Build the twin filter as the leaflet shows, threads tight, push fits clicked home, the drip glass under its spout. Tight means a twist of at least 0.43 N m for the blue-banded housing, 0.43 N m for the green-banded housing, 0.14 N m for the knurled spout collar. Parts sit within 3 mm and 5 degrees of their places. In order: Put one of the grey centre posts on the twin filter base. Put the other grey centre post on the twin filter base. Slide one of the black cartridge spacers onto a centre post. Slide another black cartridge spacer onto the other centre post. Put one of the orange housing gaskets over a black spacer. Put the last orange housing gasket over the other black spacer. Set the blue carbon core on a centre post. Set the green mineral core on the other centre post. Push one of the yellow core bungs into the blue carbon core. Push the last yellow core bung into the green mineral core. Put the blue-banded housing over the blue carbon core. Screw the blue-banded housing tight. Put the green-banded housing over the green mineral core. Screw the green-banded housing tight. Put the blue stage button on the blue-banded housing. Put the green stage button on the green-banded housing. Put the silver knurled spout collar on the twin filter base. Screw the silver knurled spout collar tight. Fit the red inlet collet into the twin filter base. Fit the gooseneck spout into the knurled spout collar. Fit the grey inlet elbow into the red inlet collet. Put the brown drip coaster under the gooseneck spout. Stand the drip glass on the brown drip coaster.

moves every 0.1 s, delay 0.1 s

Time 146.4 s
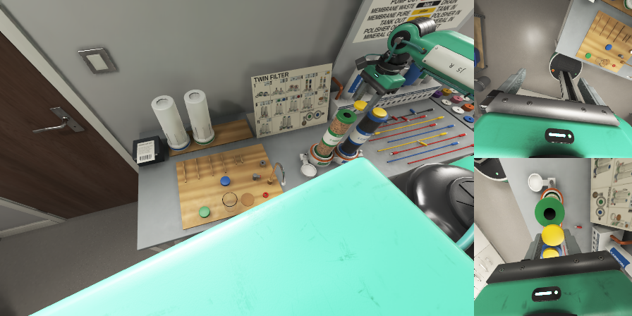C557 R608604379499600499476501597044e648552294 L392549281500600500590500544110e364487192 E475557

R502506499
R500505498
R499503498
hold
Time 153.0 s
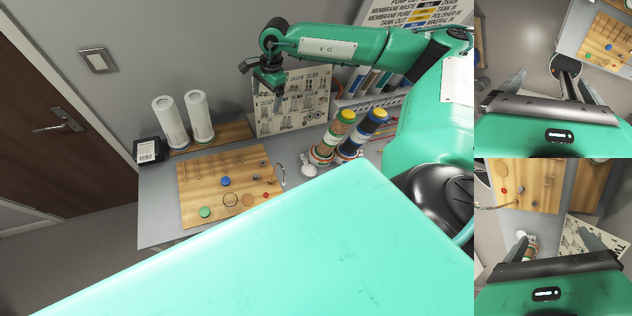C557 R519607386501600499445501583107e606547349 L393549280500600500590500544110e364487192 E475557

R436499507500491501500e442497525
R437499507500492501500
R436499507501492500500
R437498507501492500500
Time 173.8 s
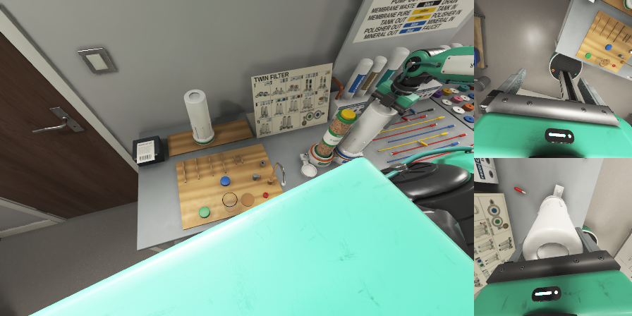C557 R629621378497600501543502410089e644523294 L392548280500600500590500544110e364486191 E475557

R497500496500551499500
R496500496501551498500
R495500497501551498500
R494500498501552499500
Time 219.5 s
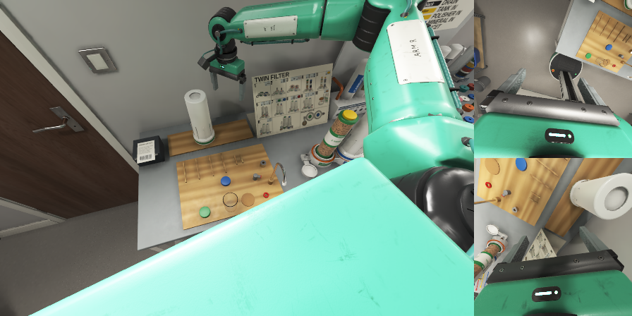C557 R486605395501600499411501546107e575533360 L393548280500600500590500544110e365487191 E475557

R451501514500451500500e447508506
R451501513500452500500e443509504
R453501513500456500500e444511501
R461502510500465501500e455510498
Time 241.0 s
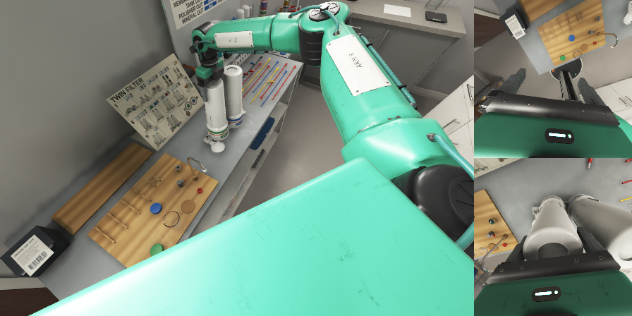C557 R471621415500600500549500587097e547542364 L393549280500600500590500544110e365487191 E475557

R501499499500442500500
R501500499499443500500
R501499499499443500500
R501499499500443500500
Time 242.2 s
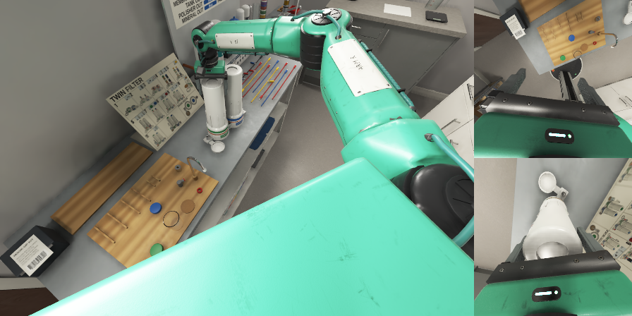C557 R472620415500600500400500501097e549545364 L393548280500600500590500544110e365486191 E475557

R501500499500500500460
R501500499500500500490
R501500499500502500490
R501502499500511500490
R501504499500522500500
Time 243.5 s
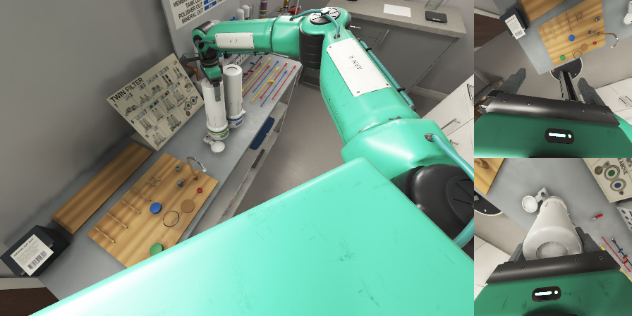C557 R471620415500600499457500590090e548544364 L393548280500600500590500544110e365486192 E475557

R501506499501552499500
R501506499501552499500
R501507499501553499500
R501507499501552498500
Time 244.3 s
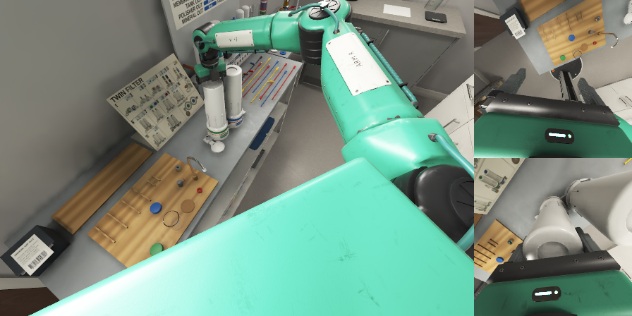C557 R471621415498600500591502541090e547541364 L393548280500600500590500544110e365487192 E475557

R501508499500552498500
R501508499500552498500
R501509499500552498500
R501509499499551498500
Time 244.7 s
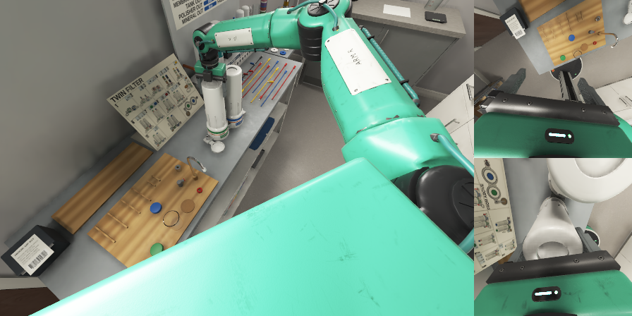C557 R471621416498600500595502469090e546539364 L392548281500600500590500544110e365486192 E475557

R501509499499542498500
R501509499499531498500
R501509499499517498500
hold
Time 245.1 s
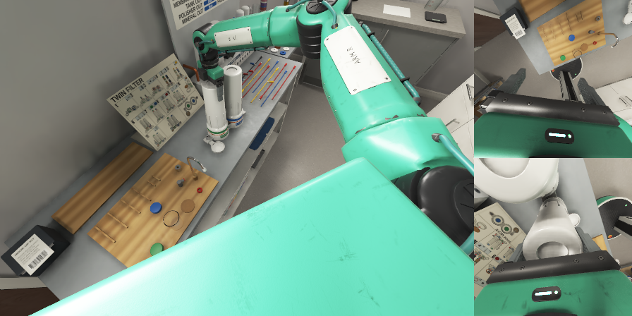C557 R471621416499600501562502421090e545538364 L393548281500600500590500544110e365487193 E475557

hold
R501504499499503500500
R501500499500500500510
R501499499500500500508
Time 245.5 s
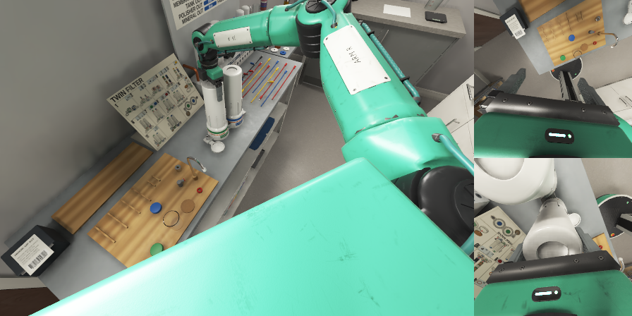C557 R471621415500600501560501420090e545537364 L393548280500600500590500544110e365486192 E475557

hold
hold
R502497498
R501491498
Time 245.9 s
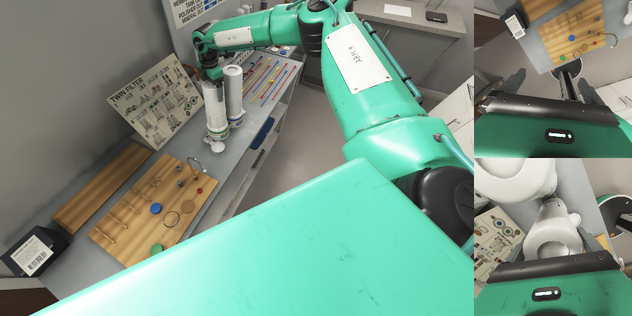C557 R471621415500600501560501420098e546537363 L393548280500600500590500544110e365487191 E475557

R501483499
R501470500e500484497
R501462499500499500500
R498466493500496500500
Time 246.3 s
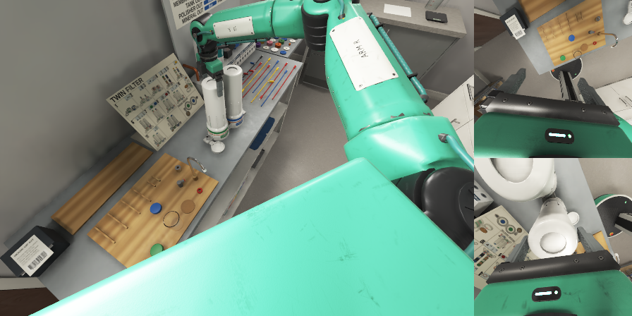C557 R471614415500600501560501420098e547533362 L393548280500600500590500544110e365487191 E475557

R494479485500491500500
R486493471501482499500
R478505458501473498500
R472514449502465498500
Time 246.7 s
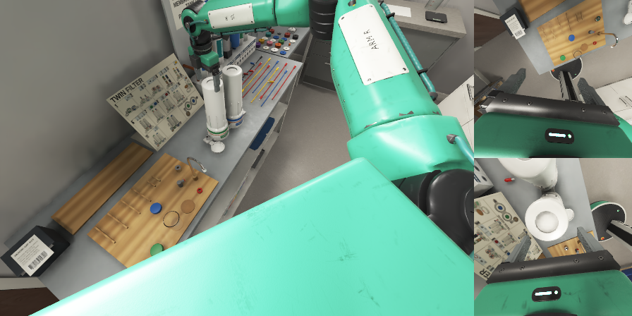C557 R467605406500600502574501433098e547527361 L393549280500600500590500544110e365487191 E475557

R470519445502461499462
R470522444502457499500
R471524445502455499500e479507499
R471527445503454500500e477510499
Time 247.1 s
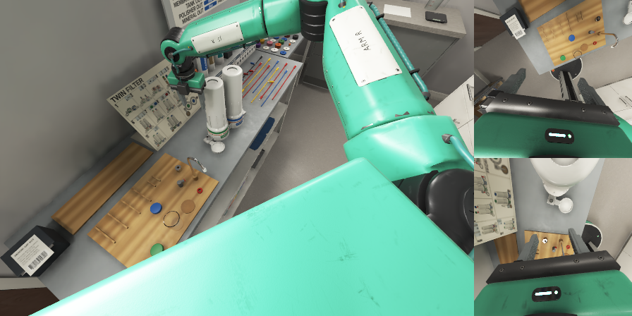C557 R454614384500600506599501486060e543527361 L393549280500600500590500544110e365487191 E475557

R472530446503453501500e475515499
R473533448502453501500e474517498
R473535449502453502500
R474538450502454502500
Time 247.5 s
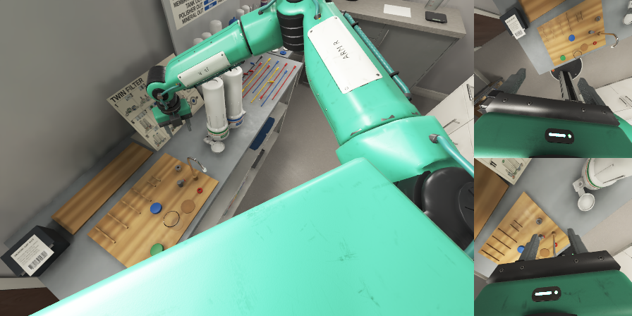C557 R442627361495599509585500552060e532532360 L393549280500600500590500544110e365487191 E475557

R475539450502455502500
R475539449502457503500
R475538448501460503500
R475536447500464503500
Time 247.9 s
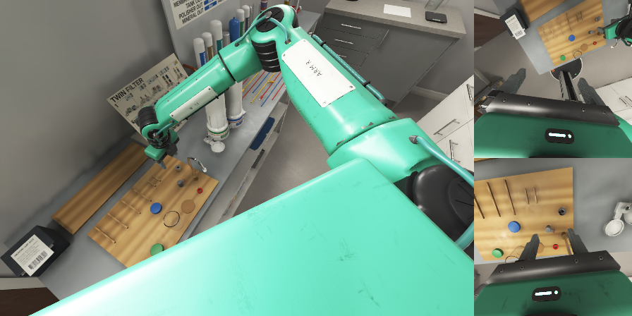C557 R431644340486599505537500593060e520543358 L393549280500600500590500544110e365486191 E475557

R474533448500471502500e462527483
R475532449500483502500
R476529452500494501500
R481524460
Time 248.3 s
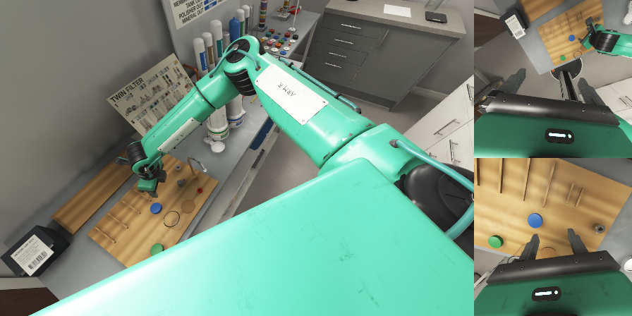C557 R420658318483599500503500600060e505554352 L393548280500600500590500544110e365486192 E475557

R486518471
R493514483
R497512491
R500509496
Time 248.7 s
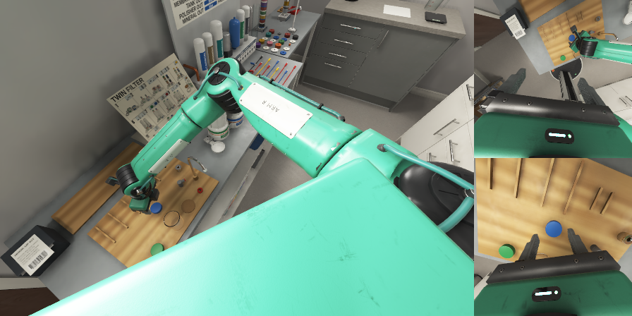C557 R415666308483599500503500600060e495562345 L393548280500600500590500544110e366486192 E475557

R501506499
hold
hold
hold
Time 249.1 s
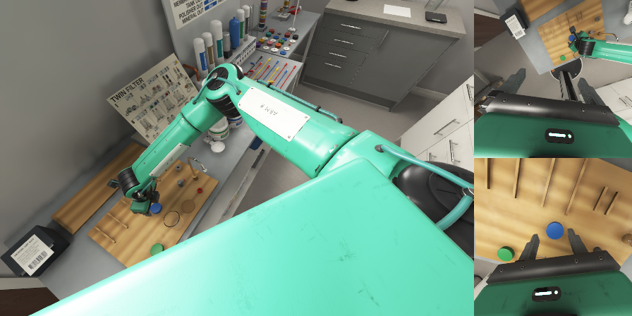C557 R414668307483599500503501600060e494564344 L393548280500600500590500544110e366486192 E475557

hold
hold
hold
R502500500
hold
hold
R501499500
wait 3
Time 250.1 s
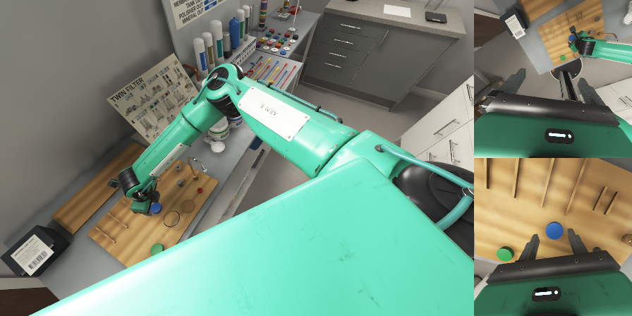C557 R414669307483599500503500600060e495564344 L393548280500600500590500544110e366486192 E475557

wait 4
R501503500
R501508501
R501515501e501517497
R501518501e504525497
R501516501e504523497
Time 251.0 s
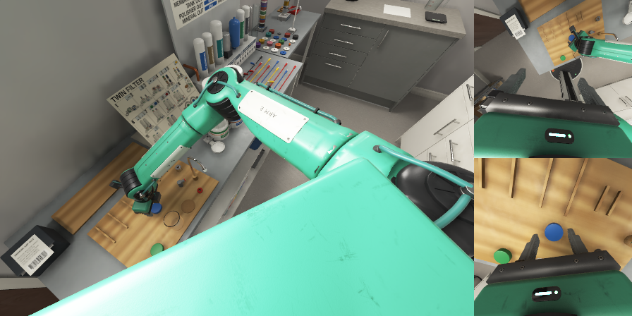C557 R414672308483599500503500600060e495568343 L393548280500600500590500544110e366486192 E475557

R502511500
R501505500
R501502499501500500460
R501499499501500500460
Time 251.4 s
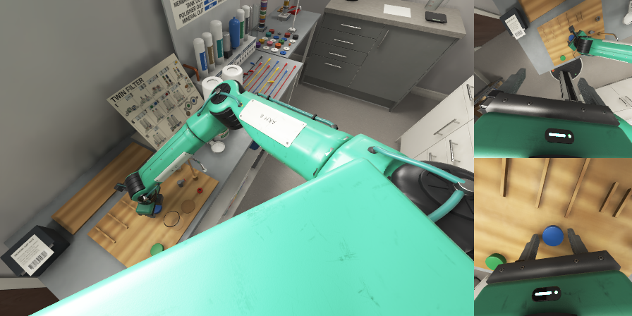C557 R414678308483599500503501600060e496574342 L393548280500600500590500544110e365486192 E475557

R501499499500500500460
R502499500500500501490
R502498500500500501490
R501492500500500500490
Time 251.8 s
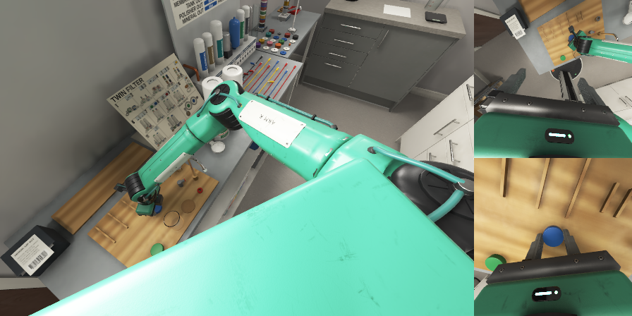C557 R414678308483599501503500600041e496574342 L393549280500600500590500544110e366486192 E475557

R502484501
R506475507
R511468515
R518461526
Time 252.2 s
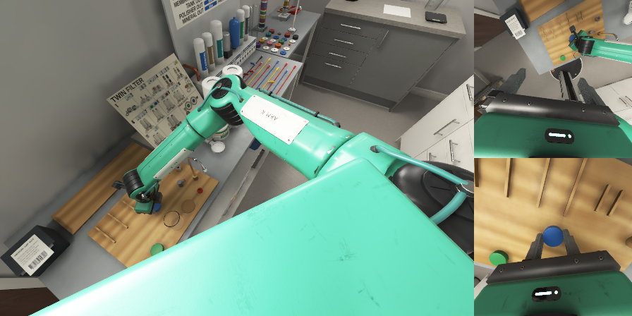C557 R414674309483599501503500600041e497570344 L393549280500600500590500544110e366486192 E475557

R523456535
R526454539
R528455540
R528456540e539468518
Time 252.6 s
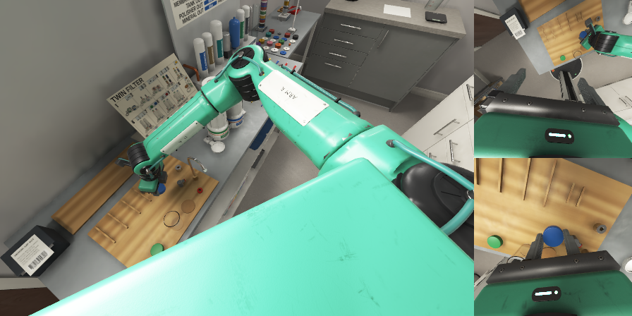C557 R423655323483598501503500600041e510557354 L393548280500600500590500544110e365486192 E475557

R528457540e541471515
R529458541e541473512
R531460543e544476510
R531461543e541480507
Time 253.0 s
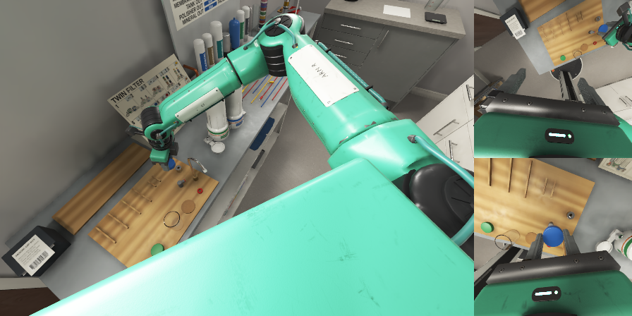C557 R433640338483599501503500600041e527545361 L393549280500600500590500544110e365487192 E475557

R532461543e542482505
R534463543e541485503
R535465543e540487501
R536467544e538491500
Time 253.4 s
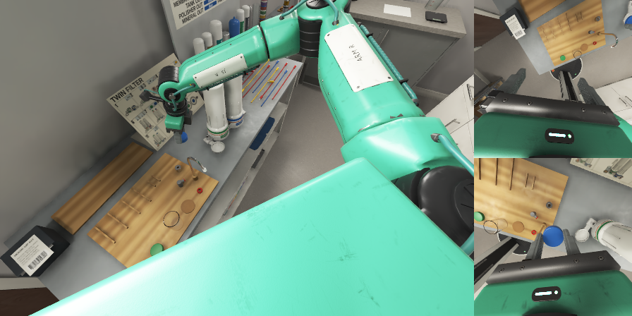C557 R447621359483598501503500600041e546536363 L393548280500600500590500544110e365487191 E475557

R537469545e536491498
R538472546499500500500
R538474546
R539477547
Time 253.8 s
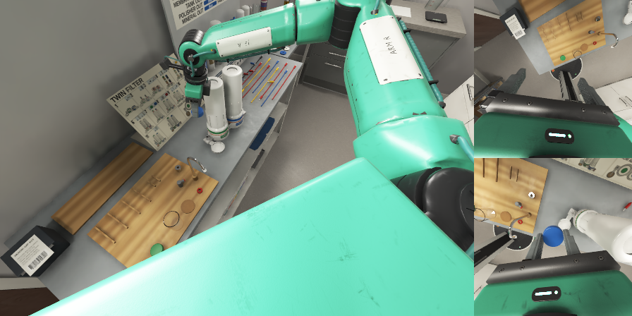C557 R462608378483598500503500600041e562532362 L393549280500600500590500544110e365487191 E475557

R540480547
R540483548
R539486550e512501498
R537491552e505502499
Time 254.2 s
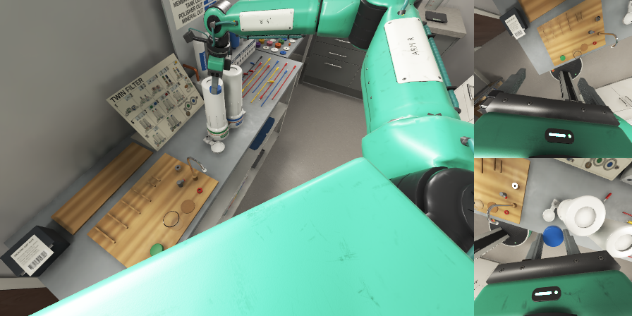C557 R478600399482598500503501600041e573532360 L393548280500600500590500544110e365487191 E475557

R535494553
R532498553
R527499549
R520502539
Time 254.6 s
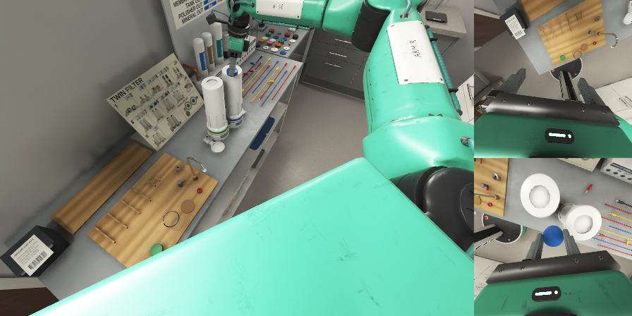C557 R493597422482598500503501600041e574534361 L393548280500600500590500544110e365487191 E475557

R514502528
R509503517
R505503511
R502505505
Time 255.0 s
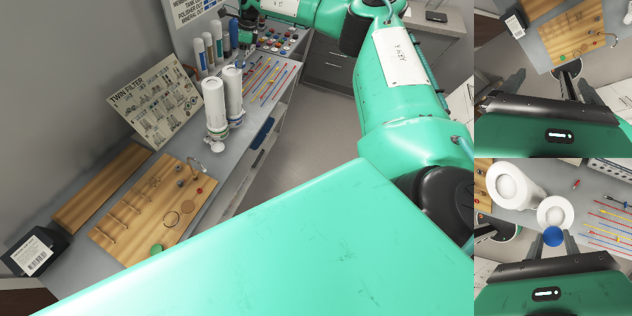C557 R499598435483598500503500600041e569537362 L393548280500600500590500544110e365487191 E475557

R501507501
R500505499
R500503498
hold
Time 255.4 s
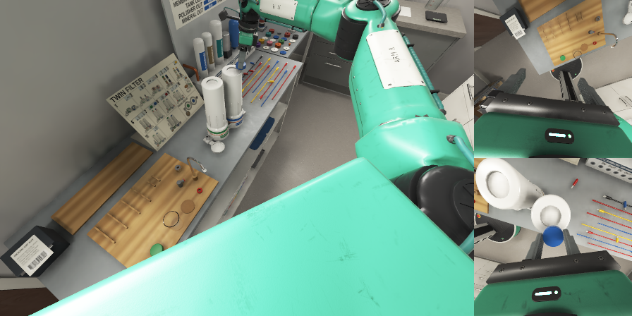C557 R500601437483599501503500600041e567539362 L393548280500600500590500544110e365487191 E475557

hold
R501498499
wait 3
R500499498
hold
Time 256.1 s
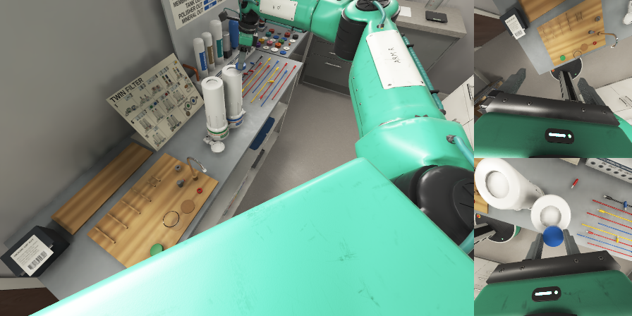C557 R500601437483599501503500600041e567539362 L393548280500600500590500544110e365487191 E475557

R500499498
hold
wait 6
R497499498
R492500499
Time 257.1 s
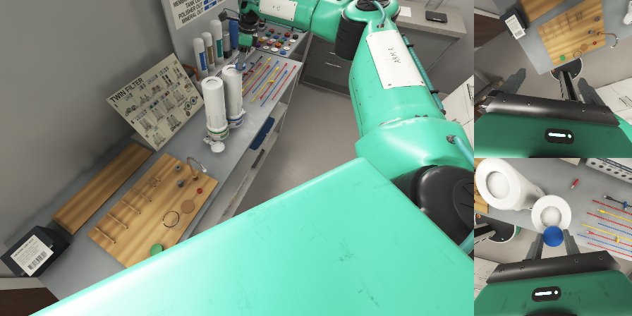C557 R499601437483599501503500600041e567539362 L393548280500600500590500544110e365487191 E475557

R484501500500500501500
R480501500
R482501500500500501500
R488500499
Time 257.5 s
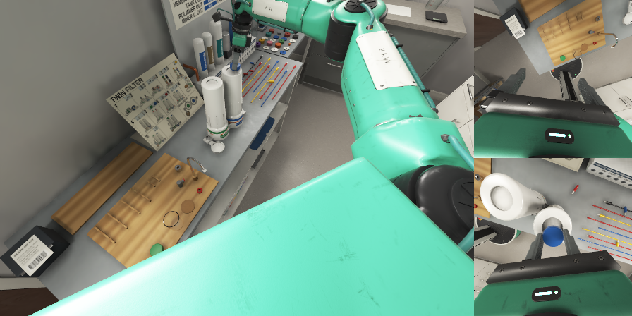C557 R492602437482598500503500600041e562540363 L393548280500600500590500544110e365487191 E475557

R495501499
R499503498
R501507498
R502509499
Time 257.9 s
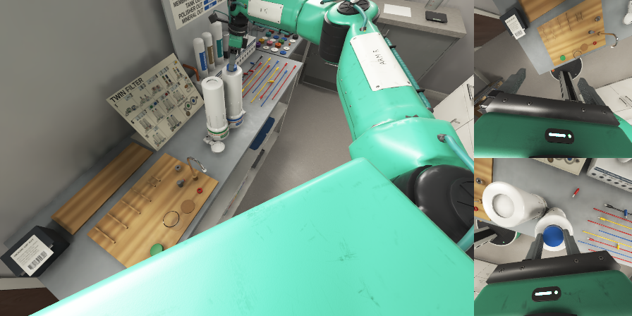C557 R490603437481598500503500600041e559541363 L393548280500600500590500544110e365487191 E475557

R501506499
hold
hold
hold
